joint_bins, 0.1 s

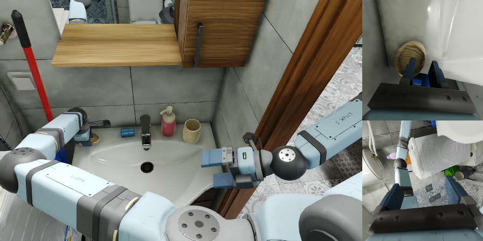R joints 111 -5 -103 123 21 -30 4, 255 244 1253, 0 90 -43, 0 -43 -90, 94. L joints 62 71 -94 65 96 -52 95, 545 741 888, 12 0 -99, -97 -22 -11, 32. Torso joints 422. Camera -58 328 1780, 66 1 -75, 10 -99 7

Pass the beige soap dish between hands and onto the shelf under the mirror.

128 128 128 128 128 128 128 255 126 126 128 125 130 130 130 88 128
